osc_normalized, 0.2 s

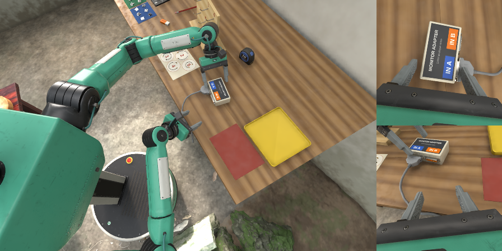R 401 361 57, 45 68 -57, 83 -56 0, 65. L 470 564 47, 24 -48 -85, -89 -46 1, 87. Camera 515 57 765, -16 35 -92, 97 20 -10

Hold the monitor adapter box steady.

[0.000, 0.000, 0.000, 0.000, 0.000, 0.000, -0.18, 0.000, 0.000, 0.000, 0.000, 0.000, 0.000, -0.58]
